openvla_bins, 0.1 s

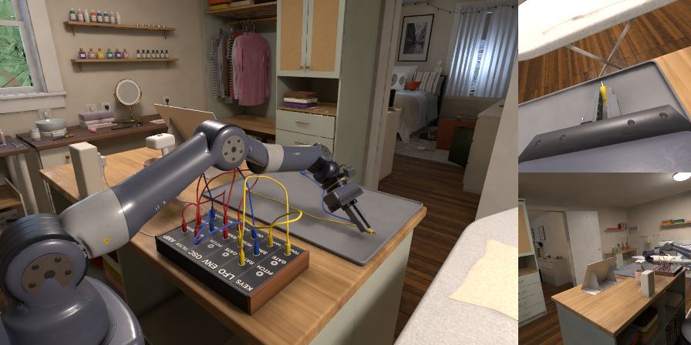R 282 143 850, 53 82 -24, -70 26 -66, 10. Base. Camera 470, -1 -94 -34

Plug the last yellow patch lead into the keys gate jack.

125 115 116 147 133 139 0 128 128 128
